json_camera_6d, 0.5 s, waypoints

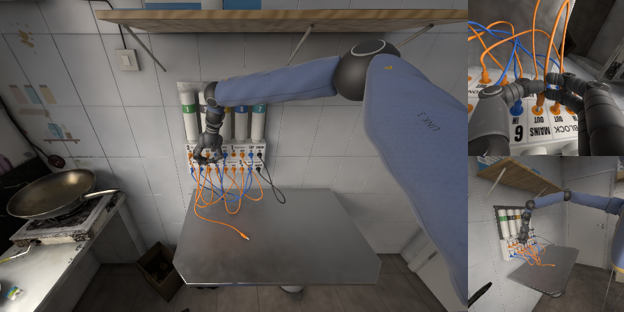R -137 32 857, -23 77 59, -95 -7 -29, 0, tips 0 -14 159, 15 8 161, -15 8 160. Base. Head 7 31. Camera 772, 0 -86 -52
{"arm": {"position": [-0.137, 0.032, 0.857], "rotation": [0.184, 0.634, -0.751, -0.954, -0.067, -0.291], "gripper": 0.000, "thumb": [0.000, -0.014, 0.159], "index": [0.015, 0.008, 0.161], "middle": [-0.015, 0.008, 0.160]}, "base": [0.000, 0.000, 0.000], "head": [0.130, 0.537]}

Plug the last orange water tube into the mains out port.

{"arm": {"position": [-0.139, 0.032, 0.862], "rotation": [0.184, 0.635, -0.751, -0.955, -0.067, -0.290], "gripper": 0.001, "thumb": [0.000, -0.010, 0.157], "index": [0.015, 0.005, 0.159], "middle": [-0.015, 0.005, 0.158]}, "base": [0.000, 0.000, 0.000], "head": [0.129, 0.538]}
